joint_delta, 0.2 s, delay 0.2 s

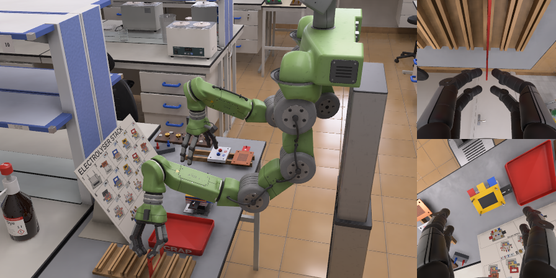R joints -22 -23 93 47 69 -158 25, 448 -51 236, 0 0 -100, 42 91 0, 126, tips 18 -74 147, 18 74 147, -18 73 147, -18 -74 147. L joints 9 -6 40 75 14 -128 28, 481 396 132, -1 53 -85, -100 -2 0, 16, tips 19 16 146, 18 -16 147, -18 -16 147, -18 15 147. Torso joints 828. Base. Camera -21 1324 1076, 26 -84 -48, -96 -28 -4

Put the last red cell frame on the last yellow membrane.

Rt500501501i500500500r500500501 L500499500501500500500492t500496501i500505500m500505500r500495500 B500500500
